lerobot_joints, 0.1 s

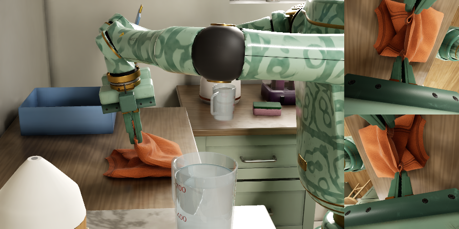R joints 87 15 -65 75 132 -138 19, 547 -67 91, -15 7 -99, 99 2 -15, 4. L joints 108 13 -99 73 139 -103 1, 543 37 90, -15 -7 -99, -99 0 15, 4. Torso joints 252. Base. Camera 522 1036 460, -6 -95 -31, -100 6 0
{"right_j1.pos": 87.0, "right_j2.pos": 14.5, "right_j3.pos": -64.6, "right_j4.pos": 75.3, "right_j5.pos": 132.2, "right_j6.pos": -137.7, "right_j7.pos": 19.2, "right_grip.pos": 3, "left_j1.pos": 107.6, "left_j2.pos": 13.1, "left_j3.pos": -98.7, "left_j4.pos": 73.1, "left_j5.pos": 139.4, "left_j6.pos": -103.2, "left_j7.pos": 0.8, "left_grip.pos": 3, "t1.pos": 251.5, "forward.pos": 0.0, "left.pos": 0.0, "turn_left.pos": 0.0}

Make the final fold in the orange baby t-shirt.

{"right_j1.pos": 86.0, "right_j2.pos": 13.2, "right_j3.pos": -63.8, "right_j4.pos": 72.3, "right_j5.pos": 130.3, "right_j6.pos": -137.5, "right_j7.pos": 16.9, "right_grip.pos": 0, "left_j1.pos": 106.2, "left_j2.pos": 11.9, "left_j3.pos": -98.7, "left_j4.pos": 70.0, "left_j5.pos": 139.1, "left_j6.pos": -103.5, "left_j7.pos": -0.9, "left_grip.pos": 0, "t1.pos": 251.5, "forward.pos": 0.0, "left.pos": 0.0, "turn_left.pos": 0.0}
